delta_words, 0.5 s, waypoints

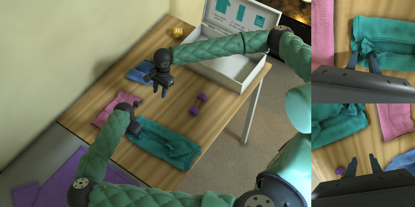R -44 1555 1166, -11 99 -13, -77 0 63, 37. L -166 1649 1013, 12 98 14, 78 0 -63, 30. Base. Camera 1670, -3 81 58, 100 4 0

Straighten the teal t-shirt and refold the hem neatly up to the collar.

R left 1 away 1 L left 1 up 3 away 1 cw 1 open 8 B500500500
